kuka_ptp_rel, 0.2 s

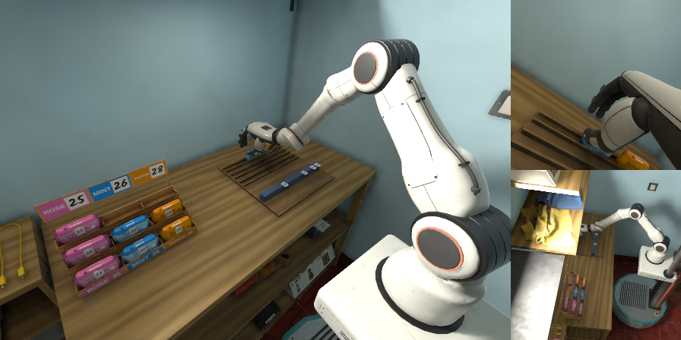R joints 13 45 98 -25 -40 32, 843 -68 930, 50 7 -86, 85 11 51, 34, tips 21 39 177, 34 94 178, 9 94 178, -14 57 94, -30 56 84. Torso joints 578. Base. Camera 56 459 1493, 65 -48 -59, -57 -82 4

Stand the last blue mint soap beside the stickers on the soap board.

PTP_REL {A1 3.49, A2 4.02, A3 -6.91, A4 -8.52, A5 1.58, A6 5.69}
GRIP(34.6)
